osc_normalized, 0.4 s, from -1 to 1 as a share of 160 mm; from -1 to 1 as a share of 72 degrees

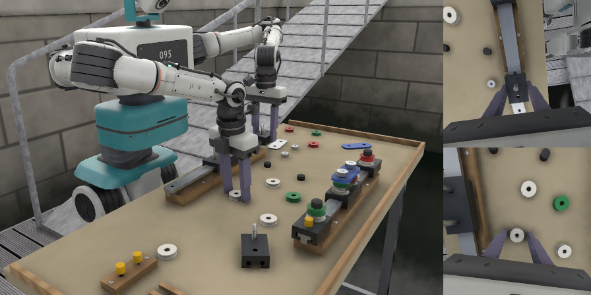R 445 -85 15, 3 8 -100, 97 -26 0, 56. L 340 242 52, 0 0 -100, -100 1 0, 52. Base. Camera 930 -832 463, -54 77 -34, 82 58 -1

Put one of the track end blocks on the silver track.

[0.000, 0.000, 0.000, 0.000, 0.000, 0.000, 0.13, -0.007, -0.300, -0.002, 0.000, 0.000, 0.000, 0.35, 0.000, 0.000, 0.000]
